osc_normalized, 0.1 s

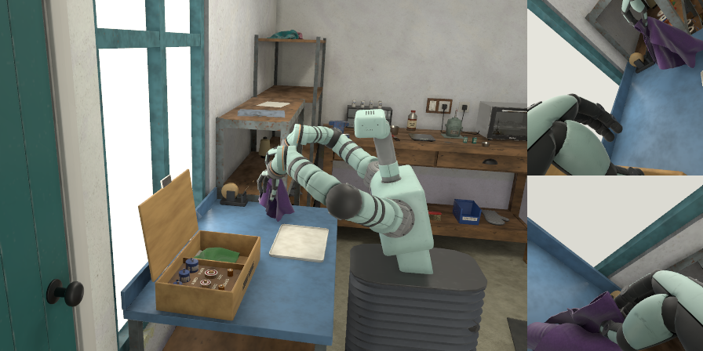R 554 -230 246, 11 -11 -99, 93 -34 14, 0, tips 13 36 102, 18 47 104, 4 47 104. L 513 140 261, 12 -14 -98, -63 75 -18, 43, tips 13 -12 104, 18 -67 105, 4 -67 105. Base. Camera 290 1589 758, 16 -95 -28, -98 -17 3

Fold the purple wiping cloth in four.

[0.031, 0.053, 0.077, -0.006, -0.020, 0.032, 1.00, 0.000, 0.000, 0.000, 0.000, 0.000, 0.000, 0.000, 0.000, 0.000, 0.000, 0.000, 0.000, 0.000, 0.000, 0.000, -0.08, 0.000, 0.000, 0.000, 0.000, 0.000, 0.000, 0.000, 0.000, 0.000, 0.000, 0.000, 0.000]
